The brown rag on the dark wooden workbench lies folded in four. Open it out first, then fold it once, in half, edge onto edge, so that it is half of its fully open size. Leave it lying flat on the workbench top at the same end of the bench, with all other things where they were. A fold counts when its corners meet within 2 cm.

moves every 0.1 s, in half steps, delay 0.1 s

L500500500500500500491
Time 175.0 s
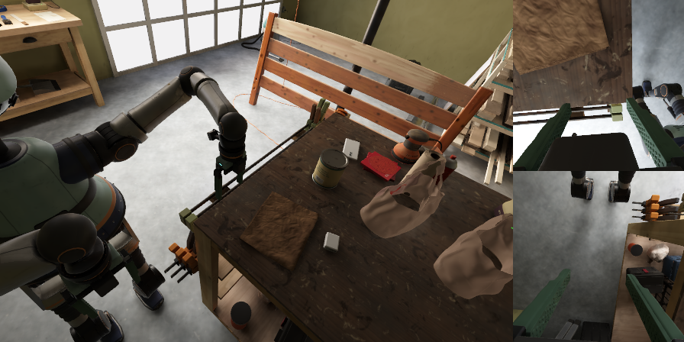C544 R445646298499600500564501577080e385597262 L497649379500600499436500423080e461595441

L521512512504520500500
L552532530511548501485
L575548542512568502500
L580552545514574503489
L580550545514574503500
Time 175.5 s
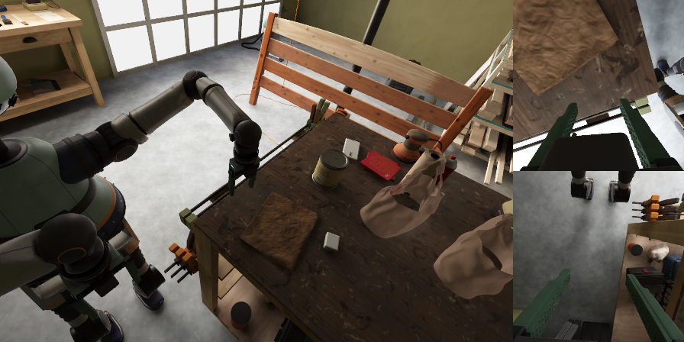C544 R445646298499600500564501577080e385597262 L511658387500600508410503457052e466598438

L580548545515574502490
L581548544513576501500
L582548542513576501490
L582546542513574501500
L584546543513574501500
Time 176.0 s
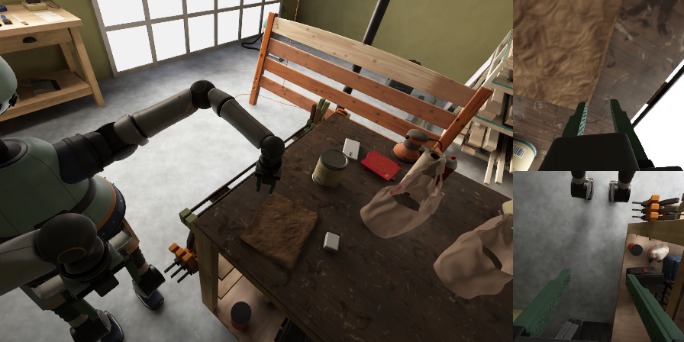C544 R445646298500600500564501577080e385597262 L532671400507598519403502525032e472602431

L562536533512556500500
L529516514505526498500
hold
hold
L502504501
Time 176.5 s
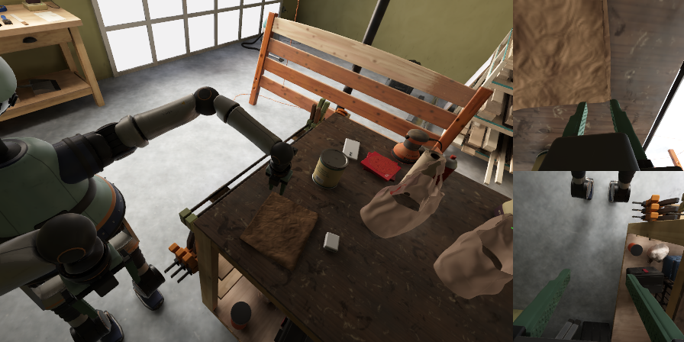C544 R445646298500600500564501577080e385597262 L540675404512597522412500548032e474604429

L510522506500502500500
L517540510
L518544508500502500500
L515536506
L507528504
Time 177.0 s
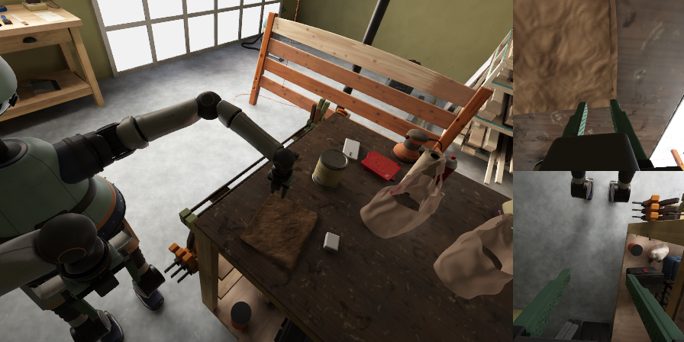C544 R445646298499600500564501577080e385597262 L544684406512597521413500550032e476607426

L501522503
L500512500
hold
hold
L500500500
L500498500
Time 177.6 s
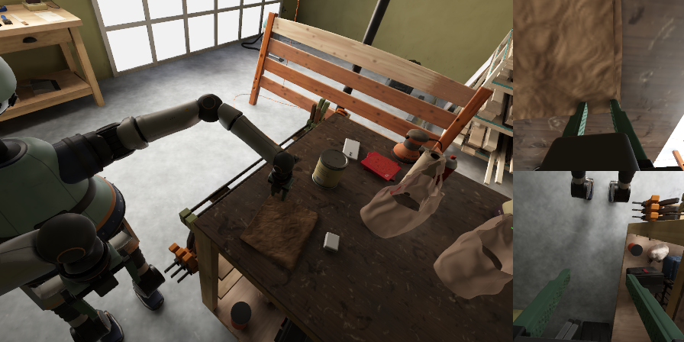C544 R445646298500600500564501577080e385597262 L544686407512597521413500549033e477608426

hold
hold
L503500499500500500490
L505500498500500500490
L504500498500500500490
L501500498500500500490
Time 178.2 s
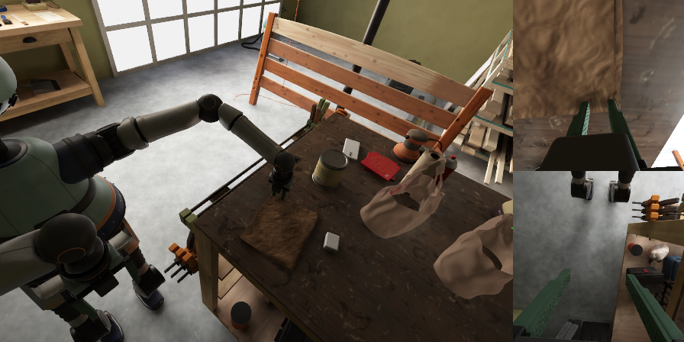C544 R445646298499600500564501577080e385597262 L545686406512597521413500549020e477608425

L500500500500500500490
L500500500500500500494
L500500500500500500495
hold
L500500500500500500516
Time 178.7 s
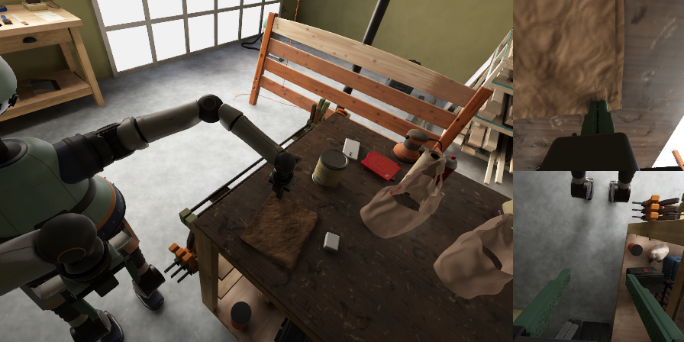C544 R445646298499600500564501577080e385597262 L545686406512597521413500549000e477608425

L499498502
L497496501500500500532
L496494502
L496494502
hold
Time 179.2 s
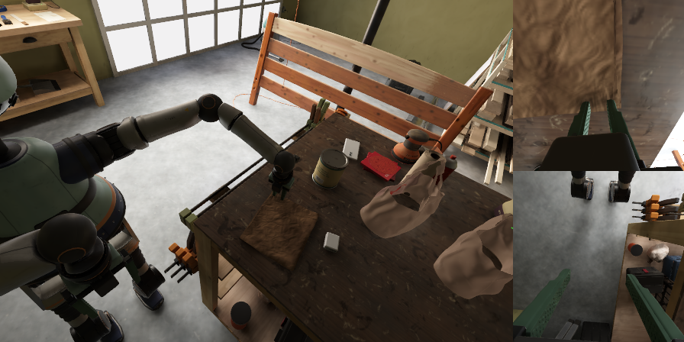C544 R445646298499600500564501577080e385597262 L544685407512597521413500549032e476608426

L500502500
L500510500
L500514500
L500512500
hold
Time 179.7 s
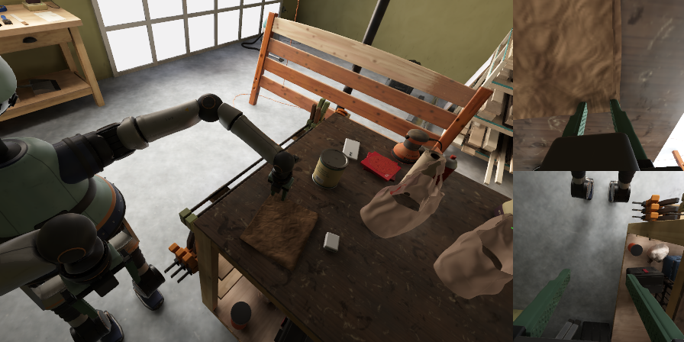C544 R445646298500600500564501577080e385597262 L544686407512597521413500549033e477608426

hold
L500502500
L500500500
L500500500
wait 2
L503500499500500500490
L505500498500500500490
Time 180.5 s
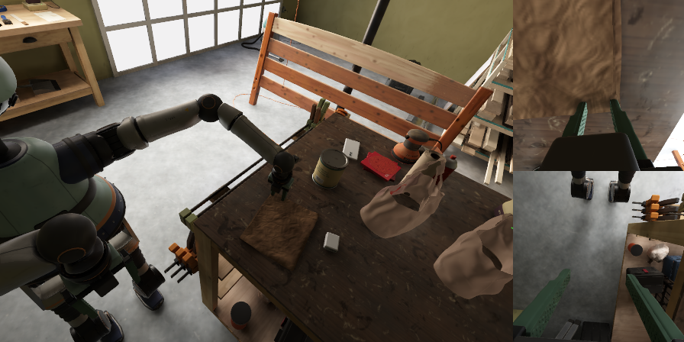C544 R445646298499600500564501577080e385597262 L544686407512597521413500549033e477608426

L504500498500500500490
L501500498500502500490
L501500498500500500490
L500502500500500500493
L500502500500500500494
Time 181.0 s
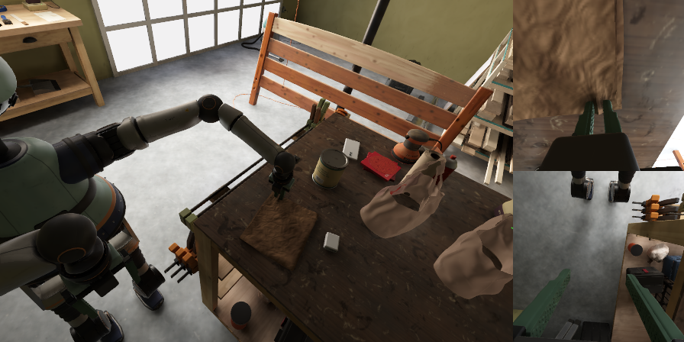C544 R445646298500600500564501577080e385597262 L545686406512597521413500549008e477608425

hold
L499500502500500500495
hold
hold
hold
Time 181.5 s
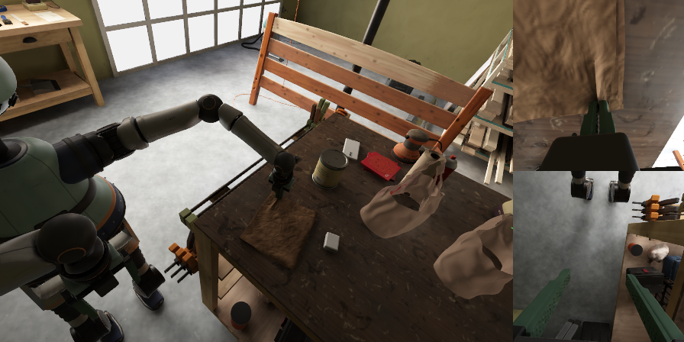C544 R445646298499600500564501577080e385597262 L545686406512597521413500550002e477608425

R521490512511506476485 L500472500
R540478523519514454470 L498440496498498499500
R545472526524518445500 L489418487492492493500
R547474527525518443471 L481412480487484486500
R544480527528518451500 L475406472481476480500
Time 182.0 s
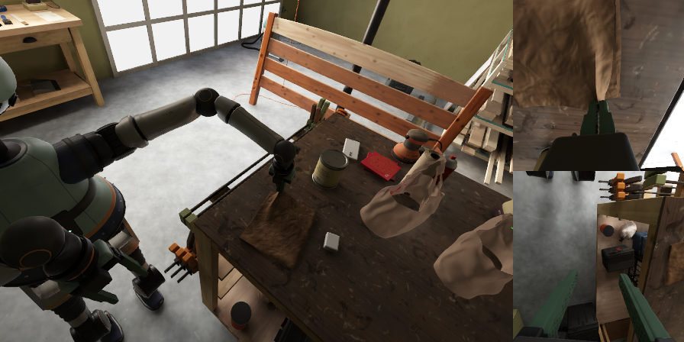C544 R454641304536592514566464566050e376600253 L543670404516597517411507544002e473603431

R538490526533520461488 L470396464476470477500
R527506525546522480500 L466392462473468475500
R521518523555522497500 L465394464474468474500
R519526523560524504500 L465394464475468475500
R518528522559524506497 L465394464474466476500
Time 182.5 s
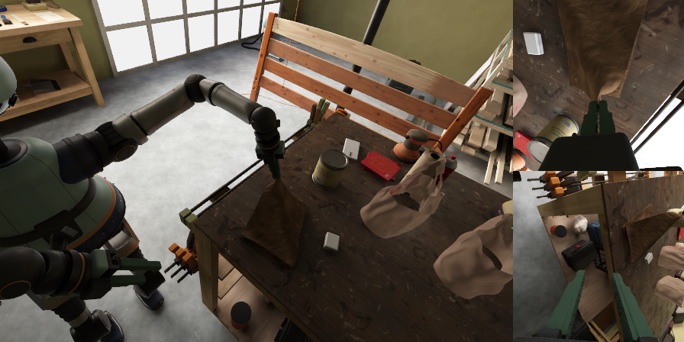C544 R461643311555574540570434527038e372613246 L534642394537593502408536513002e463601443

R516528521557524505500e487558483 L467398465467460481500
R516528521559524506500e485556487 L469404466457454487500
R517528519559522506500 L469414469447446495500
R520528518557522505500 L469420469438440499500
R520524518557524505500 L472420468436436500500
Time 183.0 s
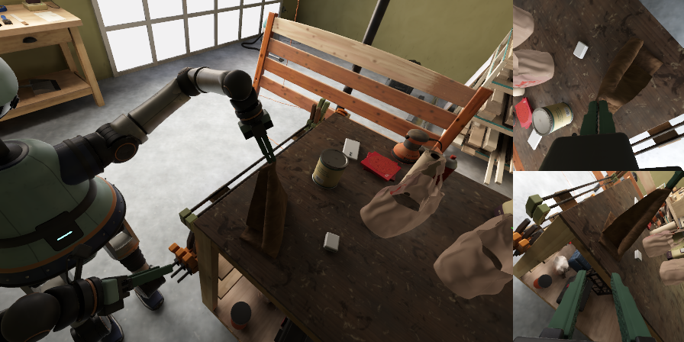C544 R466650316562550561574438475035e368629242 L525617385550585485419539455002e458598446

R518526517557524505496 L471420470435436502500
R518526517559524506500 L471418470433436501500
R517526514557522505495 L473422471435438502500
R516524512551520504500 L477428476439444502500e490486506
R516520509545518502500 L480436479446450502500
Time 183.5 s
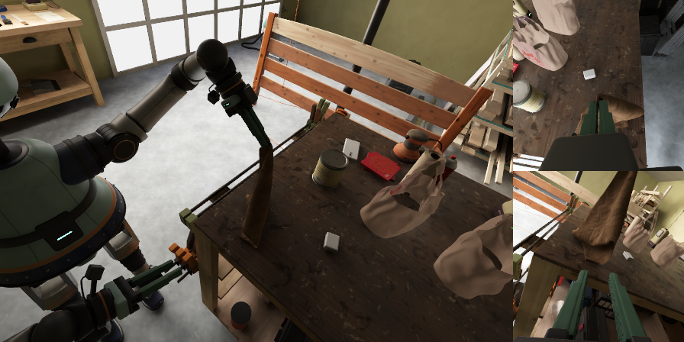C544 R470657321573521565568467434030e366645244 L518596377563571469460496408002e454594448

R515518511542518503500e499542513 L482444483451456502500
R512518511541516505500e492588530 L482448483455468507500
R511516509539516504500e482622552 L482448483456478509500
R512518500535516504500e479612557 L481446480453486510500
R508512498e486562536 L479438477445494512500
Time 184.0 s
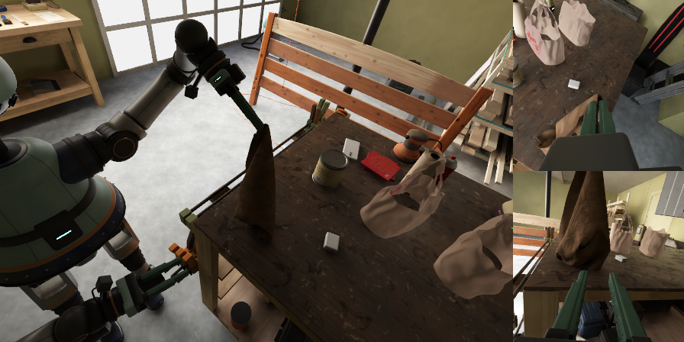C544 R474662323582501557557498418030e363668253 L513581372569559459488454412002e451591448

R503504499504502500500e495520513 L476430473437500517500
Re499504502 L475426472435504518500
L472424473433504517500
R500500500 L474422474433504517500
L474420474433504517500
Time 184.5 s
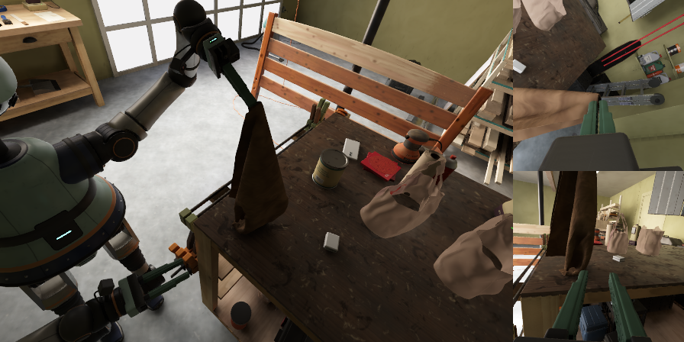C544 R474662323583500556556500417030e362670255 L506561365561534428497411455002e452595450

L474422476433504517500
L477432480441504515500
L485460489467502509500
L495486497
L498498499498500499500
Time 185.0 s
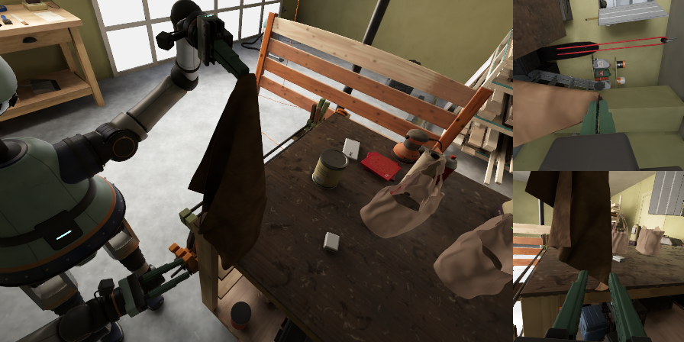C544 R474662323583500556556500417030e363670255 L501547361557509418505400493002e452598451

hold
L502502501
hold
hold
hold
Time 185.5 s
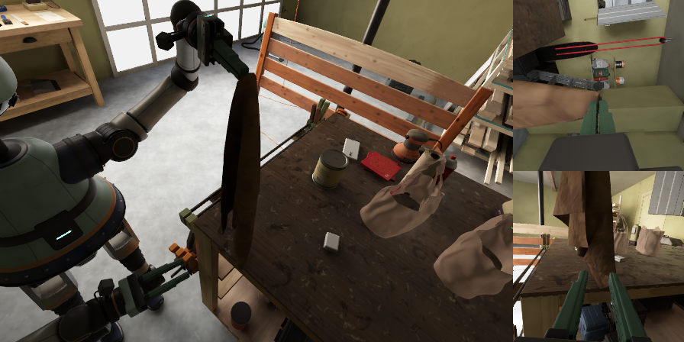C544 R474662323583500556556500417030e362670255 L501547361557509418505400493002e453598452

hold
hold
hold
hold
hold
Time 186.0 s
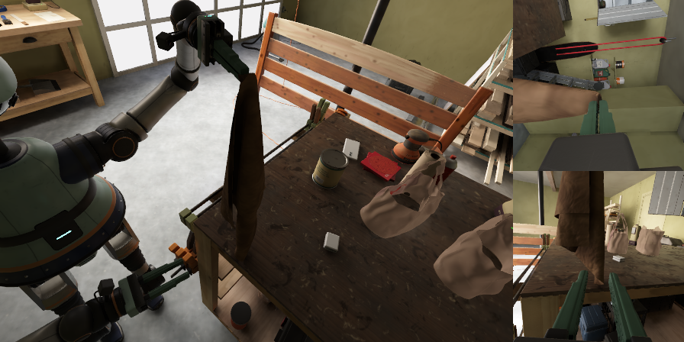C544 R474662323583500556556500417030e362670255 L501547361557509418505400493002e453598452

hold
hold
hold
hold
hold
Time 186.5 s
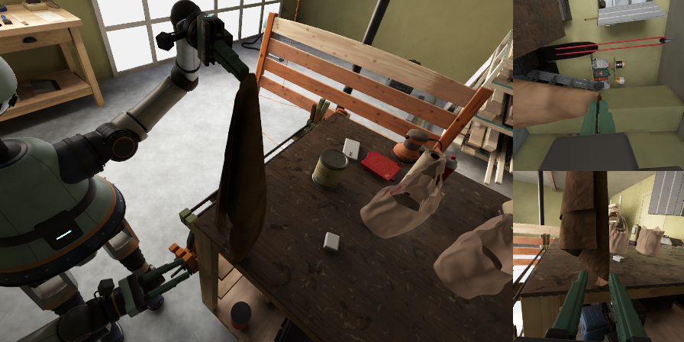C544 R474662323583500556556500417030e362670255 L501547361557509418505400493002e453598452

hold
hold
hold
hold
hold
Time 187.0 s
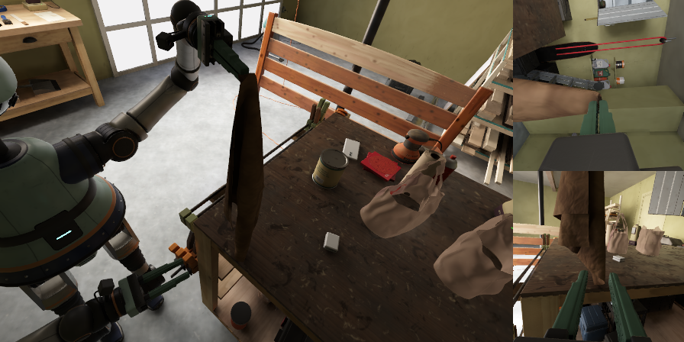C544 R474662323583500556556500417030e362670255 L501547361557509418505400493002e453598452

hold
hold
hold
hold
hold
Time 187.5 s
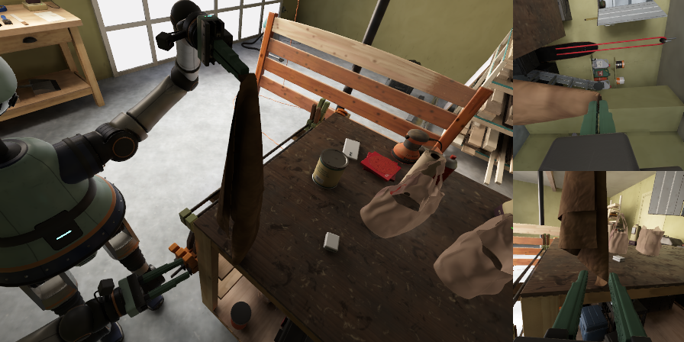C544 R474662323583500556556500417030e362670255 L501547361557509418505400493002e453598452

hold
hold
hold
hold
hold
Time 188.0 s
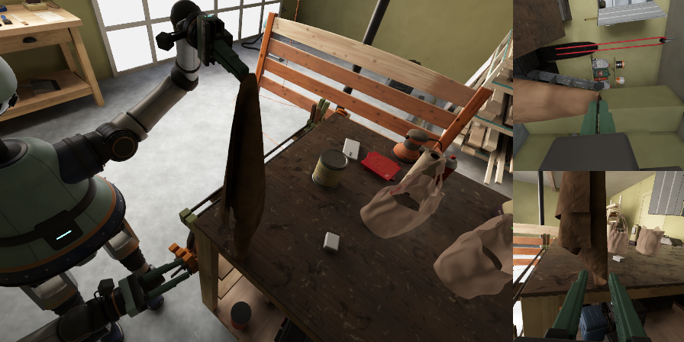C544 R474662323583500556556500417030e362670255 L501547361557509418505400493002e453598452

hold
hold
hold
hold
hold
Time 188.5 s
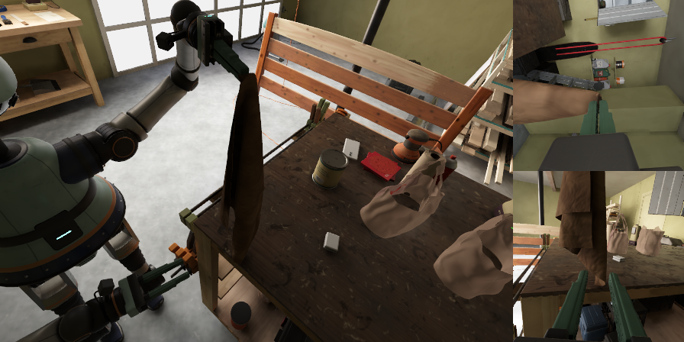C544 R474662323583500556556500417030e362670255 L501547361557509418505400493002e453598452

hold
hold
hold
hold
hold
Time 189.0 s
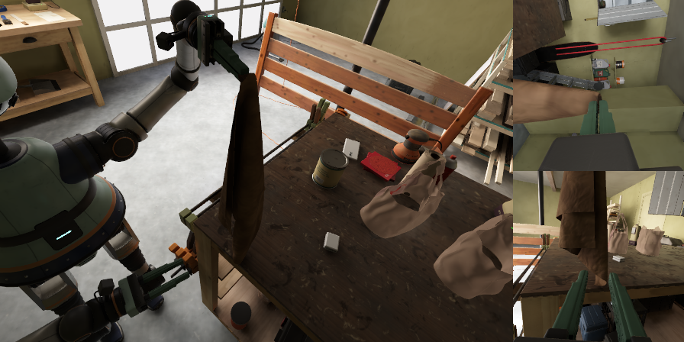C544 R474662323583500556556500417030e362670255 L501547361557509418505400493002e453598452

hold
hold
hold
hold
hold
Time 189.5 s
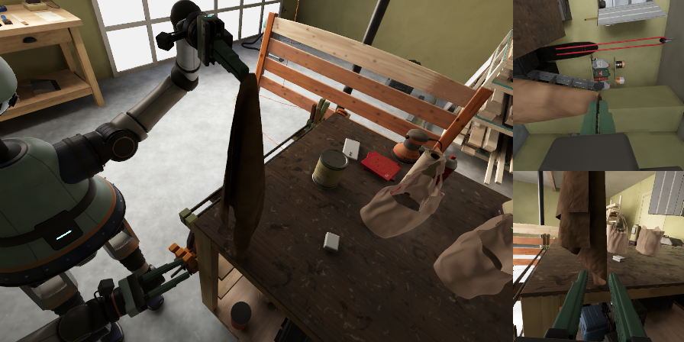C544 R474662323583500556556500417030e362670255 L501547361557509418505400493002e453598452

hold
hold
hold
hold
hold
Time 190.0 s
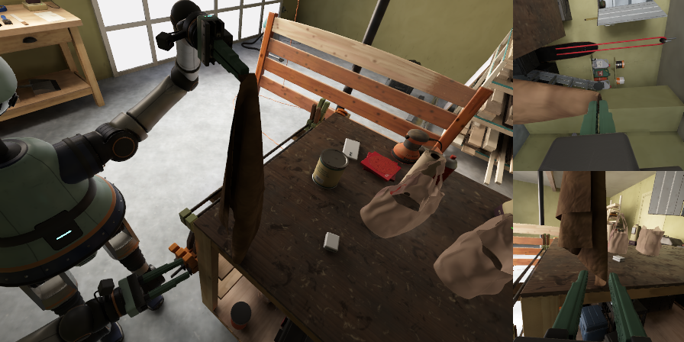C544 R474662323583500556556500417030e362670255 L501547361557509418505400493002e453598452

hold
hold
hold
hold
hold
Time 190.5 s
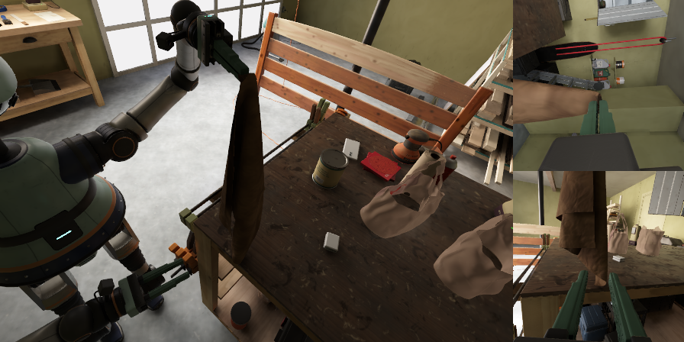C544 R474662323583500556556500417030e362670255 L501547361557509418505400493002e453598452

hold
hold
hold
hold
hold
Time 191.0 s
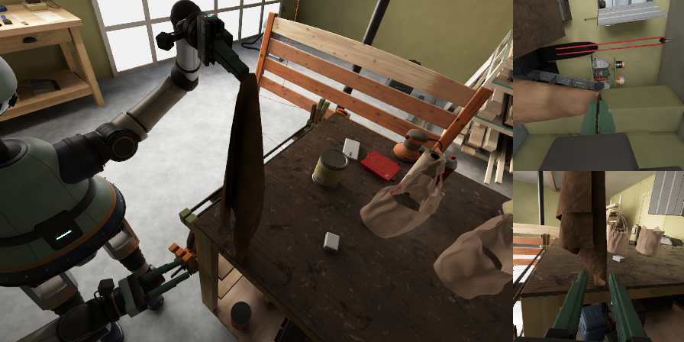C544 R474662323583500556556500417030e362670255 L501547361557509418505400493002e453598452

hold
hold
hold
hold
hold
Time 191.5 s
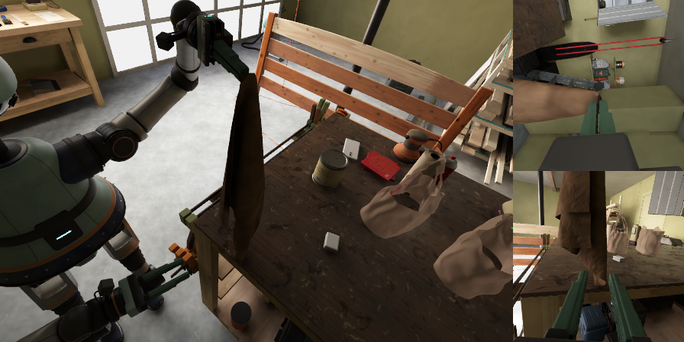C544 R474662323583500556556500417030e362670255 L501547361557509418505400493002e453598452

hold
hold
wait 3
R492500507 L499500497519504490500
R484502512 L500500496540508479500
R480502514 L500498496552512470500
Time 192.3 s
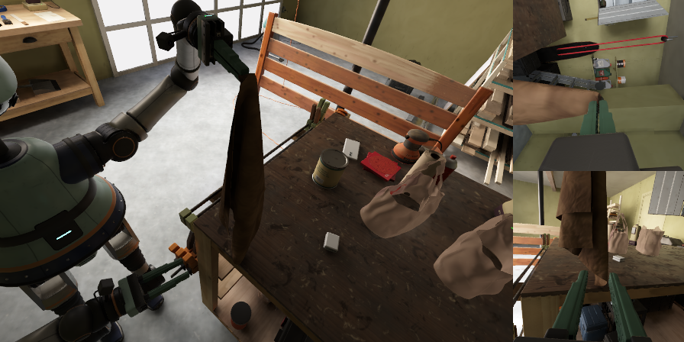C544 R473662324583500556556500417030e361673256 L501547361556514418500401483002e452594450

R482502515 L501500494560516467500
R483502513 L501500494566524464500
R481502512 L499500493573532461500
R481502512 L499500493574540459500
R482502515 L502500492574546459500
